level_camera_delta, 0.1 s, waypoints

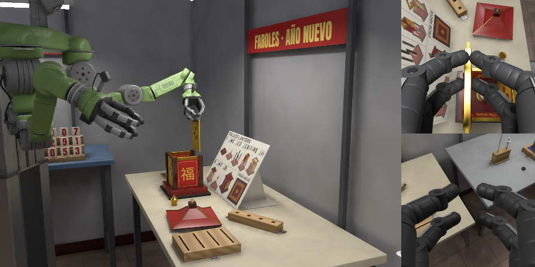R -172 141 946, 85 50 -14, -16 0 -99, 18, tips 18 -17 147, 18 17 146, -18 17 146, -18 -17 147. L -24 215 1762, 21 72 -67, -95 -1 -31, 0, tips 18 9 145, 18 -7 145, -18 -11 147, -18 10 148. Base. Camera 576, 0 17 99, 100 2 0

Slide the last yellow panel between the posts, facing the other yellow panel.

R500500499500500500499t500500500i500500500m500499500r500500500 L500514502t500480490i500527483m500533480r500467480 B500499500
